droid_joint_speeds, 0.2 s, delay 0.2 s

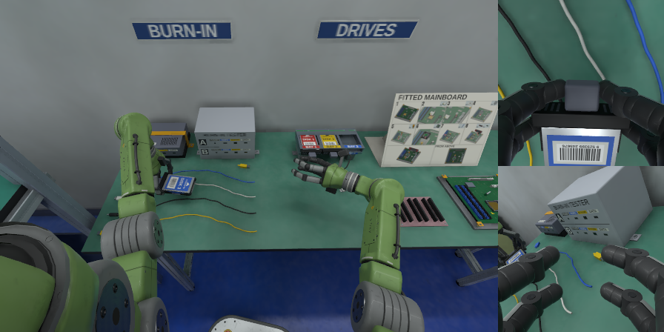R joints 11 -10 64 41 105 -93 64, 610 -59 1015, 41 89 -20, 75 -45 -48, 34, tips 19 -25 147, 18 25 147, -18 25 146, -18 -25 147. L joints 28 0 75 31 48 -132 -154, 506 421 932, 1 1 -100, 100 9 1, 21, tips 19 19 145, 18 -18 146, -18 -42 146, -18 43 146. Torso joints 729. Base. Camera 110 16 1572, 63 13 -76, 20 -98 0

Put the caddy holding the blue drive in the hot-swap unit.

[0.00, 0.00, 0.00, 0.00, 0.00, 0.00, 0.00, 0.73, 0.000, 0.000, 0.000, 0.000, 0.000, 0.000, 0.000, 0.000, 0.000, 0.000, 0.000, 0.000, 0.00, -0.01, 0.02, 0.00, 0.02, -0.02, 0.01, 0.95, 0.000, 0.000, 0.000, 0.000, 0.000, 0.000, 0.000, 0.000, 0.000, 0.000, 0.000, 0.000, 0.000, 0.000, 0.000, 0.00]
